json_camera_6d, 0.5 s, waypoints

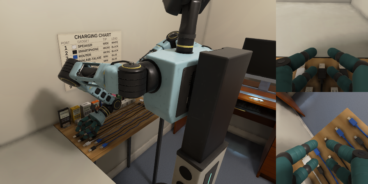R 69 14 1136, 38 61 70, 18 69 -70, 12, tips 19 -14 131, 19 14 131, -19 14 131, -19 -14 131. L -270 198 819, -62 63 -47, -75 -31 58, 17, tips 19 17 131, 19 -16 131, -19 -16 131, -19 17 131. Base. Camera 579, 5 -91 -42
{"right": {"position": [0.069, 0.014, 1.136], "rotation": [0.908, -0.392, -0.148, 0.183, 0.688, -0.702], "gripper": 0.012, "thumb": [0.019, -0.014, 0.131], "index": [0.019, 0.014, 0.131], "middle": [-0.019, 0.014, 0.131], "ring": [-0.019, -0.014, 0.131]}, "left": {"position": [-0.270, 0.198, 0.819], "rotation": [-0.222, -0.712, -0.666, -0.755, -0.307, 0.580], "gripper": 0.017, "thumb": [0.019, 0.017, 0.131], "index": [0.019, -0.016, 0.131], "middle": [-0.019, -0.016, 0.131], "ring": [-0.019, 0.017, 0.131]}, "base": [0.000, 0.000, 0.000]}

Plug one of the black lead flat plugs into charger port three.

{"right": {"position": [0.069, 0.013, 1.136], "rotation": [0.908, -0.392, -0.148, 0.183, 0.689, -0.702], "gripper": 0.013, "thumb": [0.019, -0.015, 0.131], "index": [0.019, 0.014, 0.131], "middle": [-0.019, 0.014, 0.131], "ring": [-0.019, -0.014, 0.131]}, "left": {"position": [-0.269, 0.215, 0.829], "rotation": [-0.225, -0.711, -0.666, -0.749, -0.311, 0.585], "gripper": 0.016, "thumb": [0.019, 0.016, 0.131], "index": [0.019, -0.016, 0.131], "middle": [-0.019, -0.017, 0.131], "ring": [-0.019, 0.018, 0.132]}, "base": [0.000, 0.000, 0.000]}
